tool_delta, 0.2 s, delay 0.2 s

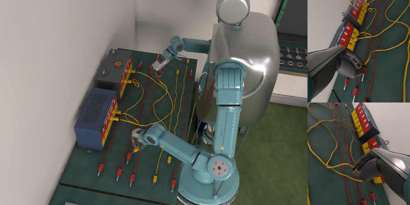R 57 1182 1295, -6 99 11, -87 0 -49, 7, tips 15 35 124, 23 56 126, 6 57 125. L -35 1181 815, -9 99 -8, 63 -1 -78, 7, tips 16 -36 124, 24 -58 125, 6 -58 125. Base. Camera 2048, 2 73 68, 100 -3 0

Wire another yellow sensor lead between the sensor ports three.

R525563489495500465493t502513495i499494498m500494497 L528436488505500535493t501488496i499505498m499507497 B500500500
